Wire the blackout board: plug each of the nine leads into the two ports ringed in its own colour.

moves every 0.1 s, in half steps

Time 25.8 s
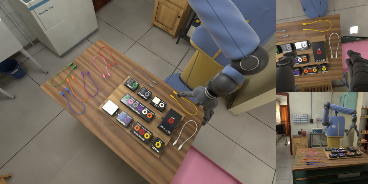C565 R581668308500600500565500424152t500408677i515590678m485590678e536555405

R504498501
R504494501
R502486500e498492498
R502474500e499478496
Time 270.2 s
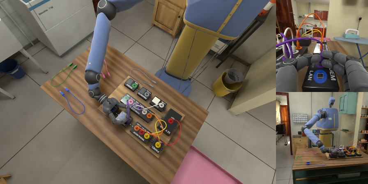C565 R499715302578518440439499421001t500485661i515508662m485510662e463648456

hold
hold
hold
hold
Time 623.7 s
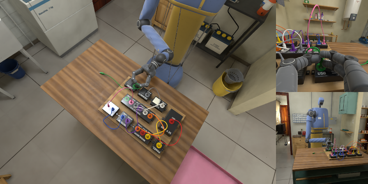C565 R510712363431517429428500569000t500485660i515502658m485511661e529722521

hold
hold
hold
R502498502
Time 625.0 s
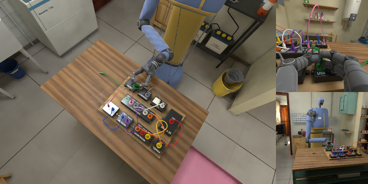C565 R510712363431517429428500570000t500485660i515502658m485511661e529722521

R504510503
R504512503
R502498500500500500500
hold
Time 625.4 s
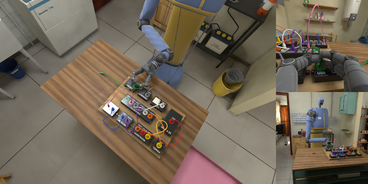C565 R510712363431517429428500570000t500485660i515502658m485511661e529722521

R502498502
hold
hold
hold
R502498502502498500500
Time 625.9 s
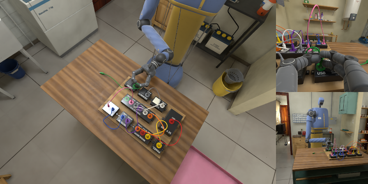C565 R510712363431517429428500570000t500485660i515502658m485511661e529722522

R502500502502494500500
R502500502500492500500
R502502502500492500500
R502504500
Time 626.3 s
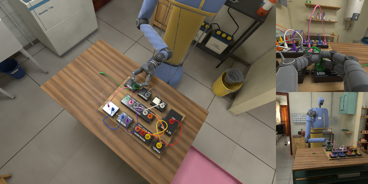C565 R510712363435517426425500566000t500485660i515502658m485511661e525721524

R502506502502496502500
R502510502
R502512502500500500500
R502516502
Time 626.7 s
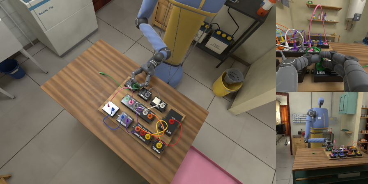C565 R510712363436517425424500565000t500485660i515502658m485511661e524721525

R502518502
R502520502
R502522500
R502518500
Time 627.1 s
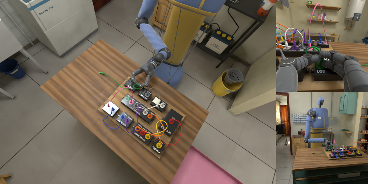C565 R510713363435516425424500565000t500485660i515502658m485511661e525721525

R502498500500500500500
R502498500502500500500
hold
hold
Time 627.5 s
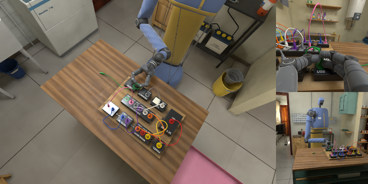C565 R510713363436517425424500565000t500485660i515502658m485511661e525721526

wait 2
Rm500483490
Rt500516489i500492495m500487492
Rt500504495i500506499m500499496
Rt500492498i500519502m500510499
Rt500489500i500520502m500513500
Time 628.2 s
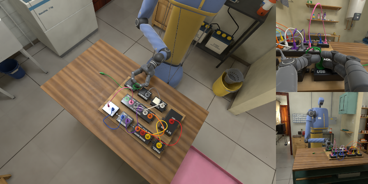C565 R510713363435517426424500566004t500484658i515508658m485513659e525721525

Rt500488501i500520503m500513501
Rt500493501i500509501m500507501
Rt500498500i500503500m500502500
Ri500499500
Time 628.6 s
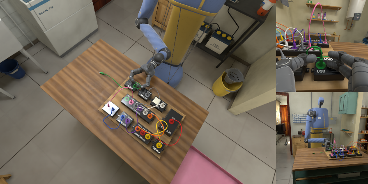C565 R510713363435517426424500565029t500474659i515525660m485525660e525721526

Rt500501500
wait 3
R504496503
R505496505
R511498515
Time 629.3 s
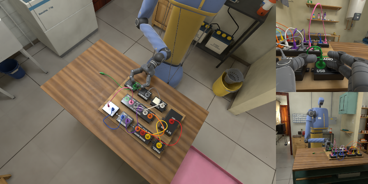C565 R510713364435517425424500565028t500474659i515524660m485525660e525721526

R521498525
R530488535
R534472542498496502500e498502530
R528442534492484509500e450488543
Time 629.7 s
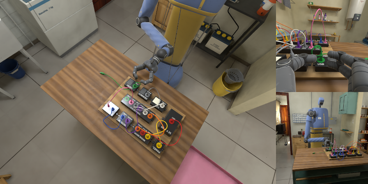C565 R516710371437516424423500563028t500474659i515524660m485525660e527722531

R516412522488470518500e395468552
R502408511490464527500e375454560
R493422507496462532500e368442559
R491432502499462535500e355428550
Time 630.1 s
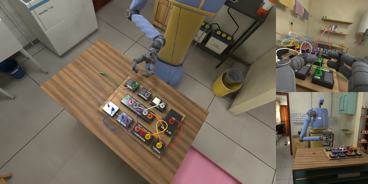C565 R517694373454503411412489546028t500474659i515524660m485525660e505714542

R489438502499464535500e346414542
R478454506503466535500
R470470508508468538500
R465476509510468539500
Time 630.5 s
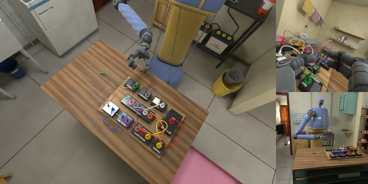C565 R513684374476497403410464523028t500474659i515524660m485525660e476696550

R463480511513468537500
R454486513517470538500
R448492514521472539500
R444496513521474539500
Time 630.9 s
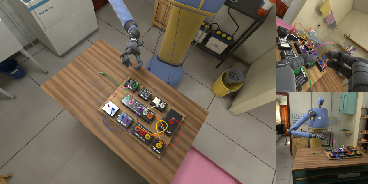C565 R503682377498507400423436497028t500474659i515524660m485525660e453671557

R436494515525474538500e409350526
R427494520531474537500
R414492521534474535500
R409496524536478532500
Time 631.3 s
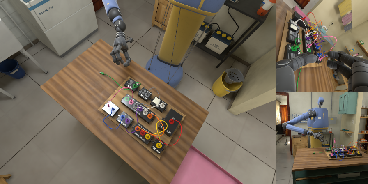C565 R489683380510525404442423474028t500474659i515524660m485524660e437642562

R405494526539484528500
R405492526540488524500
R409494524541492519500
R405494524542496517500
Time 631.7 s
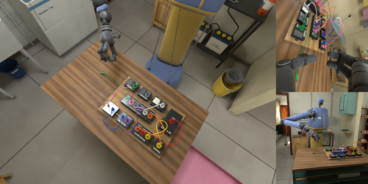C565 R467683387512555417460426445028t500474659i515524660m485524660e431623563

R410494522544498515500
R414496521546500515500
R427506518550502516500e488492418
R449526512554500517500
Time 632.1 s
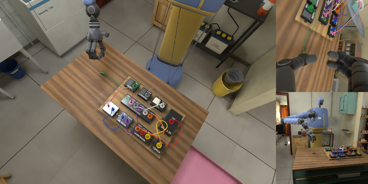C565 R451685391506576435466441427028t500474659i515524660m485524660e428619554

R468536508554498517500
R487534502542500515500
R498526500530500512500
R504524501524500511500
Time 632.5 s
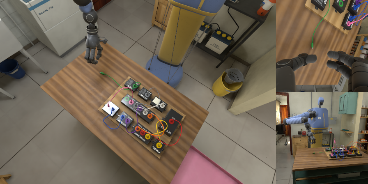C565 R445693393498592460472462412028t500474659i515524660m485524660e428622533

R506526499523498509500
R507528497523498509500
R505528495523498509500e508494430
R505528495520498510500e503468433
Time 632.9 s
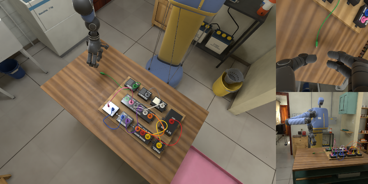C565 R445700393494597475475474407028t500474659i515524660m485524660e430622519

R505530497522500511500e499444433
R504532501522500511500e503440423
R504534501524500511500e508440420
R504538501524502511500e516446413
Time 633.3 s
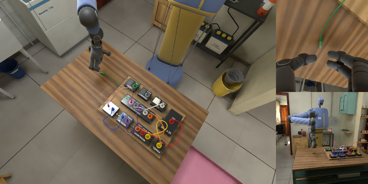C565 R446707393487599491477488403028t500474659i515524660m485524660e431610504

R502538500524502513500e523454409
R502534500518502510500e521464425
R504528501511500506500e517476446
R504516503505500503500e510488469
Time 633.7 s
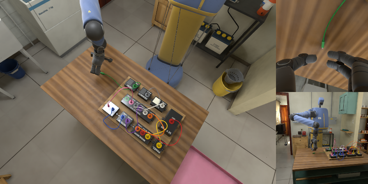C565 R445716394480598505476500403028t500474659i515524660m485524660e434601489

Re505496487
hold
R504498501
hold
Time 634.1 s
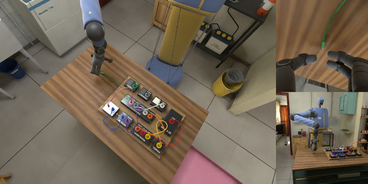C565 R445717394479598505476500403028t500474659i515524660m485524660e435600488

hold
R509506496500502498500t500502500i500497500m500497500e504496489
R516514491499504496500t500505500i500495500m500495500e506484483
R524518482497506493500i500495500m500495500e509482475
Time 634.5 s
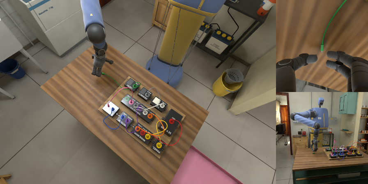C565 R447719393481598506475501403024t500476659i515522660m485522660e435598485

R527518479495506493500t500504500i500495500m500495500e509482475
R526518481497504493500t500503500m500496500e511486474
R521518488497504493500t500499500i500499500m500499500e508486479
R511518494t500505496i500494497m500495497
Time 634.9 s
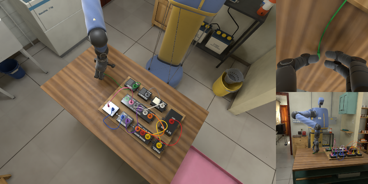C565 R451724389486599504471500404015t500480659i515518660m485518660e437594480

R504516501t500502500i500499500m500499500
R502512500t500505498i500496498m500496498
R502510500t500499502i500502501m500501501
R504506501t500499501
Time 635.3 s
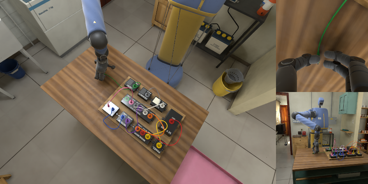C565 R451727389487599504471500404009t500483657i515515659m485515659e438596480

R504500501
Rt500498502
hold
Rt500497502
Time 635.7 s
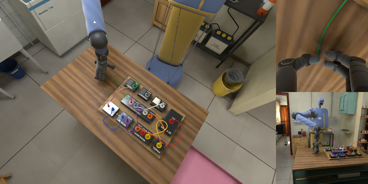C565 R451727388487599504471500404011t500483657i515517660m485516660e438596480

hold
R504502503t500495503i500502501m500503501
Rt500494503i500502500
R505502507m500502500
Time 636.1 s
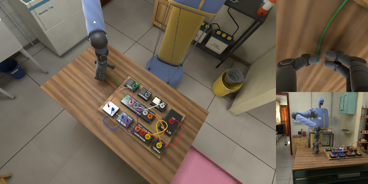C565 R452727388487599504471500404014t500482657i515518660m485518660e438596480

R506504511t500494504m500501500
R505504513t500494504
R505502513
R503502513
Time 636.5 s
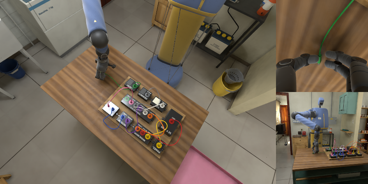C565 R452727391487599504471500404017t500479658i515518660m485519660e437596481

R504504511
R504504509t500498503
R506500509t500502499
R508500512t500504498
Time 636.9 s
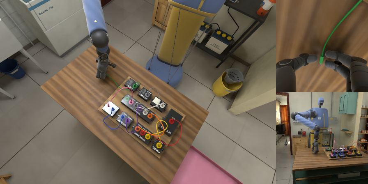C565 R453729392487599504471500404020t500476661i515518660m485519660e436597482

R508502512t500504497
R506504509
R507506507
R507506507
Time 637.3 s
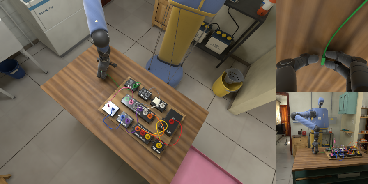C565 R454730394487599504471500404017t500479659i515518660m485519660e436597484

R505504505
hold
Ri500501501
Ri500501502
hold
R504498501503502505500
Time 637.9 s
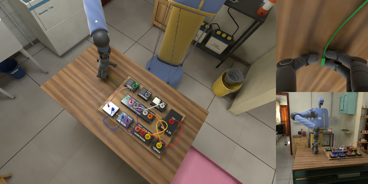C565 R454731394487599504471500404016t500480658i515518659m485519660e436598484

R507494497505504513500
R510494492506506520500i500501502e528490440
R512494490508508522500i500502502e538476424
R510496492507506518500e534478435
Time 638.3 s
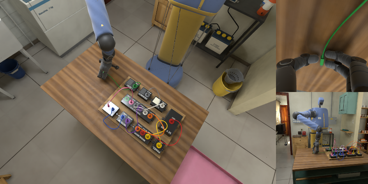C565 R454730393478597508468500405016t500480658i515517660m485519660e441595474

R505500497e520492463
R501502504501502504500i500503502
Ri500504503
hold
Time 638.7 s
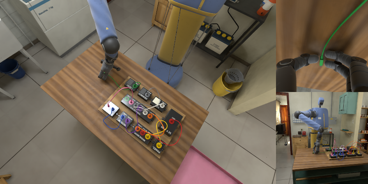C565 R455730393472596510465500406016t500480658i515518659m485519660e443593470

R500502502502500500500
Ri500504504
Ri500505504
R502500502t500505500i500497502m500495500
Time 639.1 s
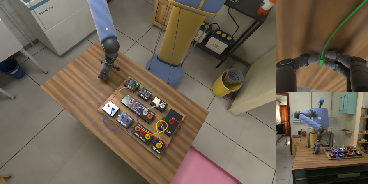C565 R455730393473596510465500406016t500480658i515517659m485519660e443593470

hold
Rt500505500i500496501m500495500
Rt500504500i500496501m500495500
Rt500503500i500496501m500495500
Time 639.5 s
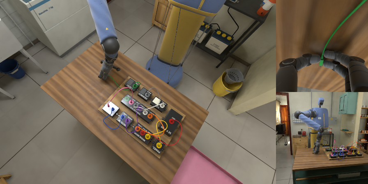C565 R455730392473596510465500406007t500485658i515514659m485514660e443593470

Rt500498500m500500499
Ri500496501m500501499
R501500504i500496501
Ri500496501
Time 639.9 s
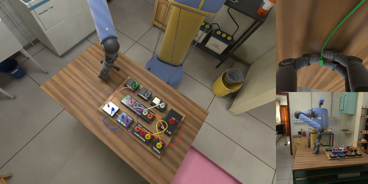C565 R455730393473596510465500406006t500483659i515510659m485514660e443593470

Ri500496501
Ri500496501
Ri500496501
Ri500496501
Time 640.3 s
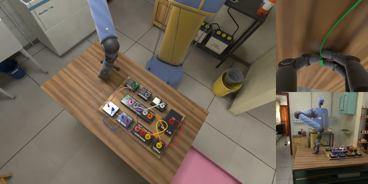C565 R455730393473596510465500406005t500483659i515506659m485514660e443593470

Rt500505498i500499499m500497499
Rt500512494i500494496m500491496
Rt500518489i500489492m500486492
Rt500519488i500487492m500485492
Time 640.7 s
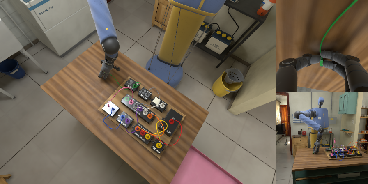C565 R455730393473596510465500406001t500486658i515505658m485513659e443593470

Rm500485492
Ri500487493
Rm500485492
hold
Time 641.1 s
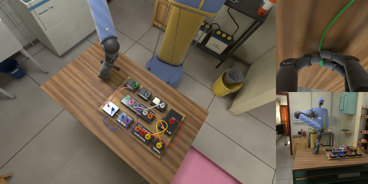C565 R455730393472596511465500406000t500487658i515504658m485512659e443593470

Rt500518488
hold
hold
hold
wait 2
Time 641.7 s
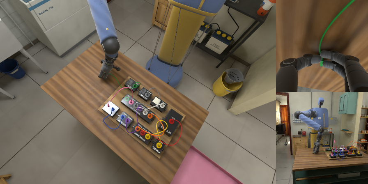C565 R455730393472596511465500406000t500487658i515504659m485513659e443593470

hold
hold
hold
hold
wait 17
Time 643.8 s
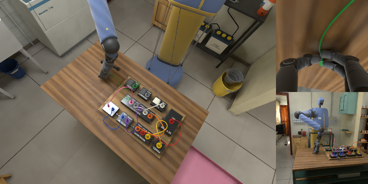C565 R455730393472596511465500406000t500487658i515504659m485513659e443593470

hold
hold
hold
hold
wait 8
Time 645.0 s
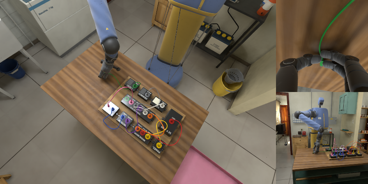C565 R455730393472596511465500406000t500487658i515504659m485513659e443593470

hold
hold
R502488500
R502470500
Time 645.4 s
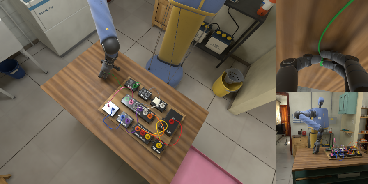C565 R455729393472596511465500406000t500487658i515504659m485513659e443593470

R502440500496498499500t500517489m500485492
R502416502490496498500t500513492i500489494m500488494
R502402502477496491500m500487494
R504398499464496487500t500514491e447444620
